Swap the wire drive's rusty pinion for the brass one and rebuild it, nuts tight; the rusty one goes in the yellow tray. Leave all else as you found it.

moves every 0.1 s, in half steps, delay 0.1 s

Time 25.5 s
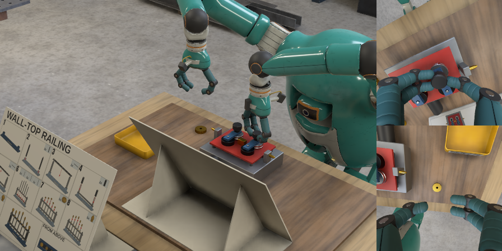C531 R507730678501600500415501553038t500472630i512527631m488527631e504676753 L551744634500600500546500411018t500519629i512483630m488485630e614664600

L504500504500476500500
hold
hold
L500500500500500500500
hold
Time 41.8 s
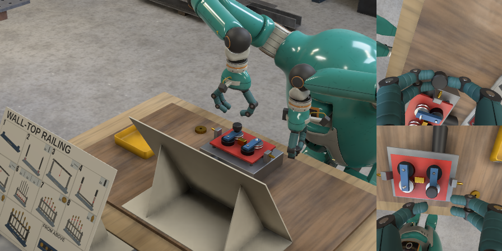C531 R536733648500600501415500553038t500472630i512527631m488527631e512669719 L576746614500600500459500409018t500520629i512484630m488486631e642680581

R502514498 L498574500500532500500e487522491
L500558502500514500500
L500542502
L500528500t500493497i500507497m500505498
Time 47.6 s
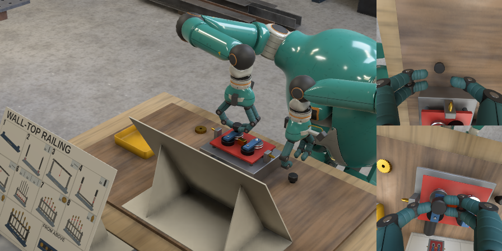C531 R538744644499600499589500455019t500479629i512515631m488515630e503691711 L576751614500600499434500425038t500528629i512473630m488473631e642683579

R498500502500382500500
R498500502500382500500e496516498
R496498500500380500500
R496498500500382500500e496514500
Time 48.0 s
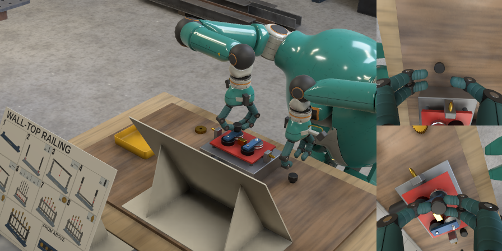C531 R538744645500600499586501551019t500479629i512515631m488515631e502695711 L576751614500600499434500425038t500528629i512473630m488473631e642683579

R496498500500382500500
R496498500500382500500
R496498500500382498500e499518494
R498498498500386498500
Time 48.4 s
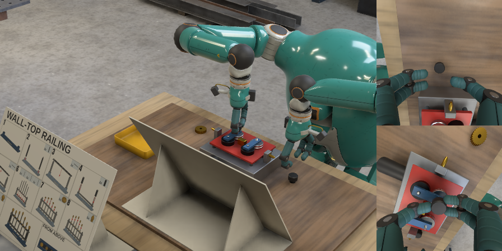C531 R538744645501600499513500599019t500479629i512515631m488515631e501699710 L576751614500600499434500425038t500528629i512473630m488473631e642683579

R498498498500422500500e500504496
R498498498500470500500
hold
hold
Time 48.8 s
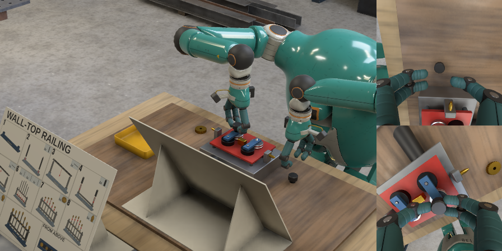C531 R538744645501600500467500594019t500479629i512515631m488515631e501701709 L576751614500600499434500425038t500528629i512473630m488473631e642683579

R498498498498504500500t500505498i500494498m500494498 Lt500506501i500493503m500493502
R498498498498510500500t500501500i500499500m500499500 Lt500509508i500485514m500485513
R498500498500522500500t500499500i500501500m500501500 Lt500521516i500478516m500478516
R498500498500540500500t500498500i500503500m500502500 Lt500526514i500476511m500476511
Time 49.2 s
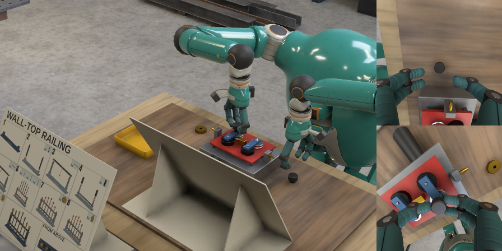C531 R538743645501600500472501596020t500478630i512516631m488515631e501701709 L576751614500600499434500425055t500535634i512462639m488462639e642683579

R498500498500572500500t500497499i500504499m500503499 Lt500527507i500475504m500475504
R500500500500604500500t500497499m500503499e502486504 Lt500524503i500476501m500476501
R502500500500616500500t500499500 Lt500518500i500483500
R502500500500618500500e503476506 Lt500511499
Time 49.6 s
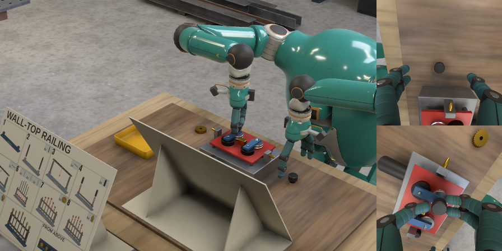C531 R538743645501600499532501595027t500475629i512519631m488519631e501699710 L576751614500600499434500425120t500568647i512431647m488431647e642683579

R500502500502618500500t500501500i500502500m500502500 Lm500498500
R500500500500620500500t500502500m500502500
R502500500500618500500
R502500500500618500500e506478503
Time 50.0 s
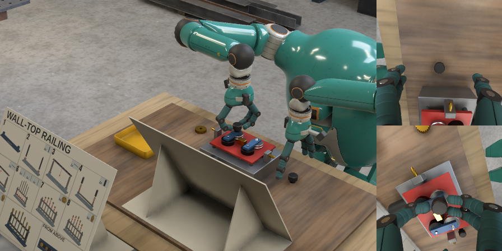C531 R538743645500600499594501534028t500476629i512521631m488521631e502695711 L576751614500600499434500425126t500575646i512426647m488426647e642682579

R500500500500618500500
R500500500502618500500
R500500500502618500500e508478501
R500500500500618502500
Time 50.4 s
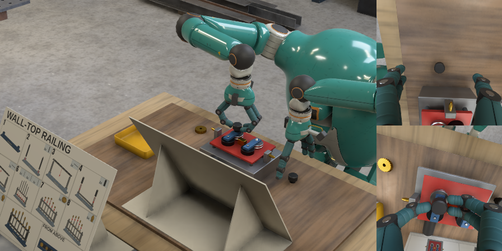C531 R538744645500600500585500448027t500477629i512521631m488522631e503691711 L576751614500600499434500425126t500576645i512426647m488426647e642682579

R500498500500618502500
R500498500500618500500e508478503
R500500500500618500500
R500500500500618500500
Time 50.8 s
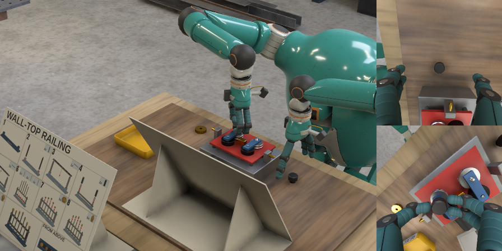C531 R538743645499600501523501403027t500477629i512522631m488522631e505686712 L576751614500600499434500425126t500576645i512426647m488426647e642683579

R500500500500620500500e508478505
R500500500500620500500
R500500500500618500500
R498500500502618500500e512476503
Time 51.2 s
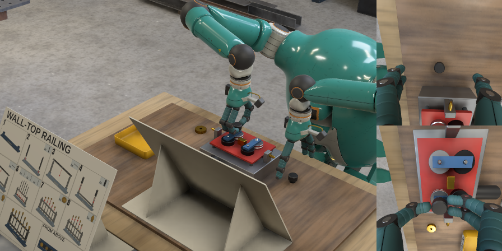C531 R538743645500600501430501429027t500477629i512522631m488522631e506682713 L576751614500600499434500425126t500576645i512426647m488426647e642682579

R500500500502618500500
R502500500500618502500
R500500500500616502500e514474503
R500500500502610500500
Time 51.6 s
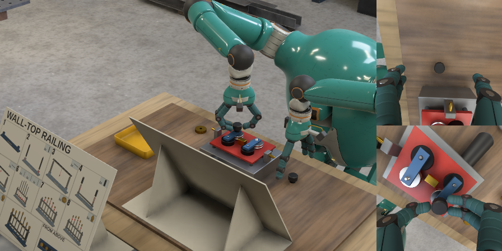C531 R538743645500600501401500511027t500477629i512522631m488522631e509677713 L576751614500600499434500425126t500576645i512426647m488426647e642683579

R500500500500568500500
R500500500500524500500
hold
hold
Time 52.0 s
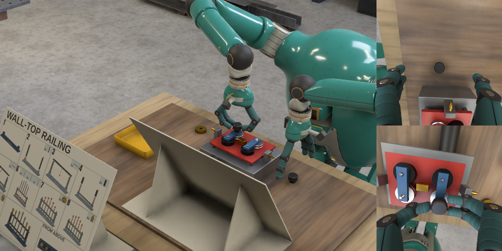C531 R538743645501600501414501551027t500477629i512522631m488522631e510674714 L576751614500600499434500425126t500576645i512426647m488426647e642683579

R500500500500498500500t500505500i500496500m500496500
R500500500500496500500i500495500m500495500
R500500500500494500500t500505500i500495500m500495500
R500500500500492500500t500498500i500495500m500495500
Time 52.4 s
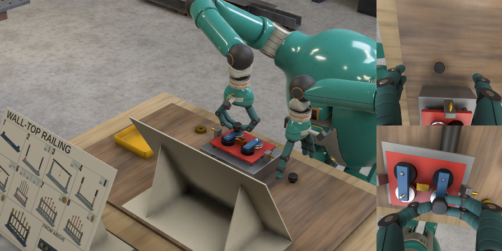C531 R538743645501600501413501549021t500480630i512518631m488518631e510674714 L576751614500600499434500425126t500576645i512426647m488426647e642683579

R498500500500482500500t500499500i500499500m500499500
R500500500500464500500t500502498i500498498m500498498
R500500500498430500500t500507496i500496497m500497497e494510497
R500500500498398500500t500508496i500495497m500495497
